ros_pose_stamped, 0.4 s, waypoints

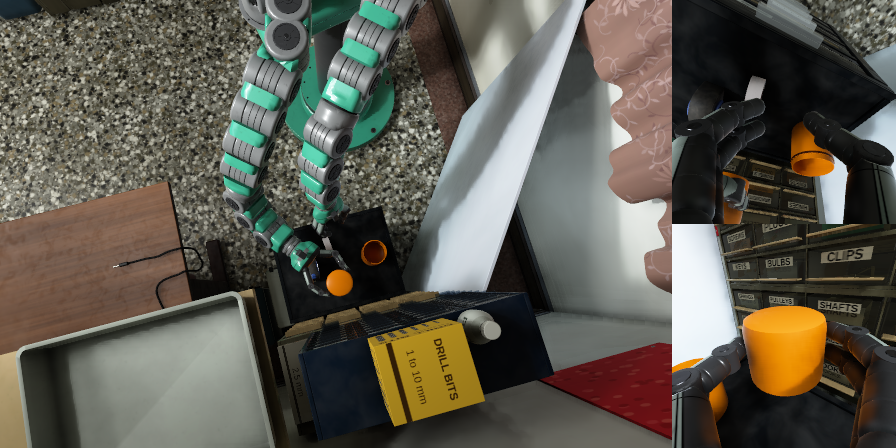R 782 -389 656, 89 45 0, 45 -89 0, 69, tips 0 -42 145, 12 44 147, -12 44 147. L 631 -322 619, 31 0 -95, -17 98 -5, 36, tips 0 27 146, 12 -26 147, -12 -26 147. Camera 810 -403 1859, -14 7 -99, 44 90 0
right_pose: {position: {x: 0.7823, y: -0.3890, z: 0.6556}, orientation: {x: -0.687, y: -0.165, z: -0.689, w: 0.163}}
right_gripper: {position: 0.0686}
right_thumb: {thumb_x: 0.0000, thumb_y: -0.0415, thumb_z: 0.1452}
right_index: {index_x: 0.0115, index_y: 0.0441, index_z: 0.1465}
right_middle: {middle_x: -0.0115, middle_y: 0.0441, middle_z: 0.1466}
left_pose: {position: {x: 0.6315, y: -0.3223, z: 0.6188}, orientation: {x: -0.087, y: 0.984, z: -0.011, w: 0.156}}
left_gripper: {position: 0.0356}
left_thumb: {thumb_x: 0.0000, thumb_y: 0.0270, thumb_z: 0.1456}
left_index: {index_x: 0.0115, index_y: -0.0257, index_z: 0.1467}
left_middle: {middle_x: -0.0115, middle_y: -0.0258, middle_z: 0.1468}

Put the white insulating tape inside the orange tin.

right_pose: {position: {x: 0.7823, y: -0.3888, z: 0.6556}, orientation: {x: -0.687, y: -0.165, z: -0.689, w: 0.163}}
right_gripper: {position: 0.0546}
right_thumb: {thumb_x: 0.0000, thumb_y: -0.0080, thumb_z: 0.1363}
right_index: {index_x: 0.0115, index_y: 0.0159, index_z: 0.1415}
right_middle: {middle_x: -0.0115, middle_y: 0.0159, middle_z: 0.1417}
left_pose: {position: {x: 0.6244, y: -0.3572, z: 0.6084}, orientation: {x: 0.043, y: 0.963, z: -0.014, w: 0.266}}
left_gripper: {position: 0.0358}
left_thumb: {thumb_x: 0.0000, thumb_y: 0.0275, thumb_z: 0.1450}
left_index: {index_x: 0.0115, index_y: -0.0257, index_z: 0.1462}
left_middle: {middle_x: -0.0115, middle_y: -0.0256, middle_z: 0.1462}
